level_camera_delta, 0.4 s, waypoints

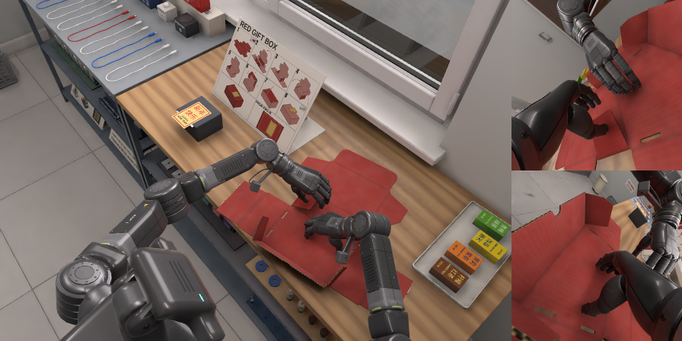R 185 1099 613, 3 100 5, -80 -1 60, 84, tips 15 -3 124, 21 96 125, 4 95 125, -13 96 122, -28 96 107. L 167 1067 735, 40 92 -2, -77 35 53, 42, tips 15 -15 125, 21 -72 126, 4 -72 125, -12 -73 122, -28 -75 109. Base. Camera 1115, -1 78 63, 100 1 0

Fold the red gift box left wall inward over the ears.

R502514497499500500498t500502500i500499500m500500501r500500500l500502500 L453436528506502511498t500496499i500498500m500498500r500498500l500498500 B500500500
